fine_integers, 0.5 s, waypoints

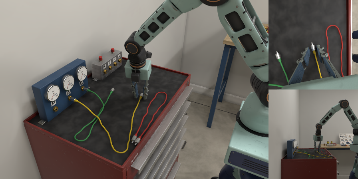R 505 -42 24, 4 -25 -97, -98 -21 1, 28. Base. Camera 100 759 646, 40 -73 -55, -88 -48 0
50473,-4178,2408,22989,-18606,2841,2818,0,0,0

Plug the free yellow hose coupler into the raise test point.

50494,-4201,2345,23089,-18499,2859,17,11,2,0
